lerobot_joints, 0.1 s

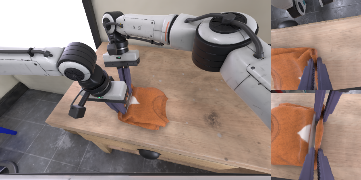R joints 95 -12 -107 43 -61 99 -113, 455 35 193, -34 -13 -93, 20 96 -20, 8. L joints 92 38 -94 127 84 -74 79, 356 56 191, 9 -23 -97, 20 96 -21, 8. Torso joints 348. Base. Head 0 52. Camera 145 0 589, 62 0 -79, 0 -100 0
{"right_j1.pos": 95.3, "right_j2.pos": -12.0, "right_j3.pos": -107.5, "right_j4.pos": 43.1, "right_j5.pos": -61.3, "right_j6.pos": 99.4, "right_j7.pos": -113.4, "right_grip.pos": 6, "left_j1.pos": 91.6, "left_j2.pos": 37.6, "left_j3.pos": -93.7, "left_j4.pos": 126.7, "left_j5.pos": 84.1, "left_j6.pos": -73.8, "left_j7.pos": 78.9, "left_grip.pos": 6, "t1.pos": 348.1, "forward.pos": 0.0, "left.pos": 0.0, "turn_left.pos": 0.0, "pan.pos": 0.1, "tilt.pos": 51.9}

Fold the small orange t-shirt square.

{"right_j1.pos": 95.0, "right_j2.pos": -12.3, "right_j3.pos": -107.6, "right_j4.pos": 42.5, "right_j5.pos": -61.4, "right_j6.pos": 99.3, "right_j7.pos": -113.6, "right_grip.pos": 5, "left_j1.pos": 91.3, "left_j2.pos": 37.7, "left_j3.pos": -93.8, "left_j4.pos": 126.5, "left_j5.pos": 83.9, "left_j6.pos": -73.6, "left_j7.pos": 78.6, "left_grip.pos": 5, "t1.pos": 348.1, "forward.pos": 0.0, "left.pos": 0.0, "turn_left.pos": 0.0, "pan.pos": 0.1, "tilt.pos": 51.9}
